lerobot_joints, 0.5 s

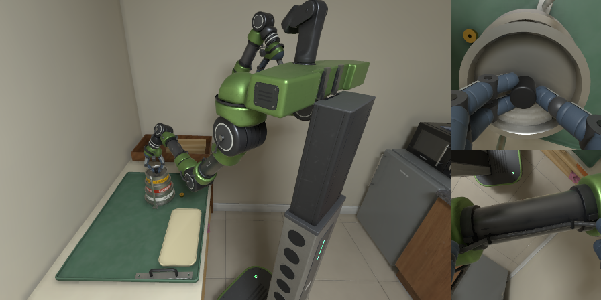R joints -5 80 126 -4 114 2, 276 -197 1513, 0 0 -100, 100 0 0, 126, tips 0 -75 146, 12 74 147, -12 74 147. L joints -7 33 80 -34 -94 -122, 677 207 1014, -2 -3 -100, 52 86 -4, 13, tips 0 15 144, 12 -15 146, -12 -15 146. Torso joints 699. Base. Camera -289 667 1697, 61 -63 -48, -71 -70 3
{"right_j1.pos": -5.2, "right_j2.pos": 79.8, "right_j3.pos": 125.8, "right_j4.pos": -3.7, "right_j5.pos": 114.5, "right_j6.pos": 2.5, "right_grip.pos": 100, "right_thumb_x.pos": 0.0, "right_thumb_y.pos": -74.8, "right_thumb_z.pos": 145.6, "right_index_x.pos": 11.5, "right_index_y.pos": 73.6, "right_index_z.pos": 146.7, "right_middle_x.pos": -11.5, "right_middle_y.pos": 73.6, "right_middle_z.pos": 146.7, "left_j1.pos": -6.9, "left_j2.pos": 32.7, "left_j3.pos": 79.8, "left_j4.pos": -34.3, "left_j5.pos": -93.9, "left_j6.pos": -122.4, "left_grip.pos": 11, "left_thumb_x.pos": 0.0, "left_thumb_y.pos": 15.4, "left_thumb_z.pos": 144.4, "left_index_x.pos": 11.5, "left_index_y.pos": -15.1, "left_index_z.pos": 146.2, "left_middle_x.pos": -11.5, "left_middle_y.pos": -14.8, "left_middle_z.pos": 146.2, "t1.pos": 699.0, "forward.pos": 0.0, "left.pos": 0.0, "turn_left.pos": 0.0}

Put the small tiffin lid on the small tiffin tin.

{"right_j1.pos": -5.2, "right_j2.pos": 79.8, "right_j3.pos": 125.7, "right_j4.pos": -3.7, "right_j5.pos": 114.5, "right_j6.pos": 2.5, "right_grip.pos": 100, "right_thumb_x.pos": 0.0, "right_thumb_y.pos": -74.8, "right_thumb_z.pos": 145.6, "right_index_x.pos": 11.5, "right_index_y.pos": 73.6, "right_index_z.pos": 146.8, "right_middle_x.pos": -11.5, "right_middle_y.pos": 73.6, "right_middle_z.pos": 146.8, "left_j1.pos": -6.8, "left_j2.pos": 32.9, "left_j3.pos": 80.5, "left_j4.pos": -34.3, "left_j5.pos": -94.5, "left_j6.pos": -123.0, "left_grip.pos": 16, "left_thumb_x.pos": 0.0, "left_thumb_y.pos": 19.3, "left_thumb_z.pos": 145.0, "left_index_x.pos": 11.5, "left_index_y.pos": -19.4, "left_index_z.pos": 146.6, "left_middle_x.pos": -11.5, "left_middle_y.pos": -19.2, "left_middle_z.pos": 146.7, "t1.pos": 699.0, "forward.pos": 0.0, "left.pos": 0.0, "turn_left.pos": 0.0}
